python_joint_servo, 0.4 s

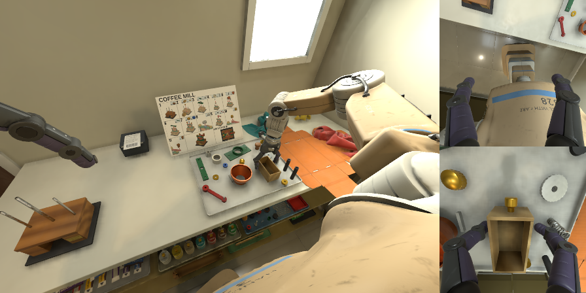R joints 98 61 -127 81 -61 8 -144, 365 -517 31, -1 0 -100, -27 -96 0, 73, tips 0 -45 146, 0 45 146. L joints 170 -1 -121 90 -55 79 -86, 274 74 466, 0 0 -100, 0 -100 0, 126, tips 0 75 146, 0 -74 147. Torso joints 514. Base. Head -36 42. Camera 87 -52 590, 60 -43 -67, -58 -81 0
right.servo_j([1.718, 1.072, -2.214, 1.408, -1.060, 0.143, -2.512])
right.gripper.move(0.073)
right.move_thumb(0.000, -0.045, 0.146)
right.move_index(0.000, 0.045, 0.146)
left.servo_j([2.963, -0.018, -2.117, 1.564, -0.962, 1.377, -1.507])
left.gripper.move(0.126)
left.move_thumb(0.000, 0.075, 0.146)
left.move_index(0.000, -0.074, 0.147)
torso.move(0.514)
base.move(0.000, 0.000, 0.000)
head.move(-0.623, 0.729)

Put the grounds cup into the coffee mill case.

right.servo_j([1.723, 1.092, -2.212, 1.443, -1.059, 0.119, -2.501])
right.gripper.move(0.074)
right.move_index(0.000, 0.045, 0.147)
